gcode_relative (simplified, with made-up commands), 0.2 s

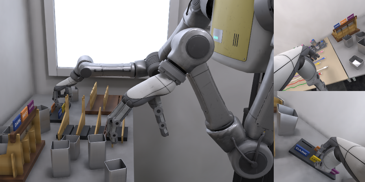R 632 -559 47, 1 0 -100, 98 -22 1, 13, tips 16 36 134, 26 65 136, 7 65 135, -11 44 71. L 445 199 261, 0 0 -100, -100 0 0, 104, tips 9 10 133, 25 -112 135, 6 -113 135, -11 -113 131. Base. Camera 599 777 560, -23 -92 -31, -97 23 4

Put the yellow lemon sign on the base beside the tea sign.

T1 G91 G1 X-1.0 Y-0.3 Z-4.4 A0.0 B0.0 C0.0 S3.9
T1 M100 (thumb) 1.0 4.0 0.0
T1 M100 (index) 0.0 -3.0 0.0
T1 M100 (middle) 0.0 -3.1 0.1
